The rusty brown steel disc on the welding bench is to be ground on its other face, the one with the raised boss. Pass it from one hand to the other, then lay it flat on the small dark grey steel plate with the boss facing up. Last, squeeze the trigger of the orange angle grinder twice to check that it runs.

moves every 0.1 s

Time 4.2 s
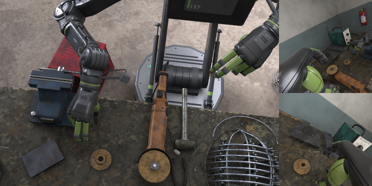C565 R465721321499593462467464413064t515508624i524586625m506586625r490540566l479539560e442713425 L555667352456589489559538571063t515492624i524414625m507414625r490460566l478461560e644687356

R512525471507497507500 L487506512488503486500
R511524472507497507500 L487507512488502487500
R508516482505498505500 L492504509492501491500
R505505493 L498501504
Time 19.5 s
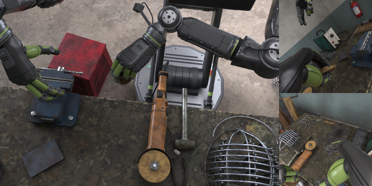C565 R452655337558578524510522403087t515496625i524598625m507598625r490540566l479539560e438657406 L488698360468590470566544561004t516461623i523441624m506441624r490457556l478458551e591667356

hold
hold
L502486492499503502500
L503476483498506505500
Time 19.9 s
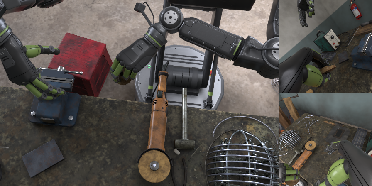C565 R452655337558578524510522403087t515496625i524598625m507598625r490540566l479539560e439657406 L488695357465589470567546558004t516461623i523441624m506442624r490457556l478458551e593666356

L504474478497509507500
R504499501 L505477478496512509500
R514505499 L505482479495514510500
R524512496 L505487482495515511500
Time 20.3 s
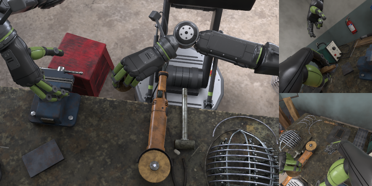C565 R456657337558578524510522403087t515496625i524598625m507598625r490540566l479539560e438658406 L489687348449582473570558542004t516461623i523441624m506442624r490457556l478458551e605663353

R528515495 L505490483495515511500e525520500
R528515494 L505491483495514511500e522523502
R529515494 L505493484495514511500e517519503
R529514495 L505493485495514510500e513514503
